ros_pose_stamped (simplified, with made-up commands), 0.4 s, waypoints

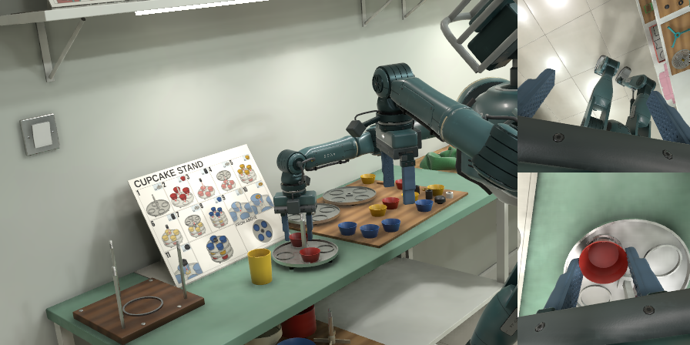R 563 -180 46, -1 0 -100, -100 5 1, 51. L 311 268 302, 0 0 -100, 26 -97 0, 110. Base. Camera 366 1520 689, 16 -95 -26, -98 -14 -10
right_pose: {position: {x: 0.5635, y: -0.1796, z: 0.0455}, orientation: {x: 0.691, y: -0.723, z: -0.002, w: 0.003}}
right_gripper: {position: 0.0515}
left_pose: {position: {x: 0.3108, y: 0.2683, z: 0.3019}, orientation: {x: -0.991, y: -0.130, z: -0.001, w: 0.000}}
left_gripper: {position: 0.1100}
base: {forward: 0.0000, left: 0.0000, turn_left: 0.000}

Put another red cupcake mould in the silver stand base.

right_pose: {position: {x: 0.5635, y: -0.1796, z: 0.0415}, orientation: {x: 0.691, y: -0.723, z: -0.002, w: 0.002}}
right_gripper: {position: 0.0450}
left_pose: {position: {x: 0.3108, y: 0.2683, z: 0.3020}, orientation: {x: -0.991, y: -0.130, z: -0.001, w: 0.000}}
base: {forward: -0.0002, left: -0.0001, turn_left: 0.000}
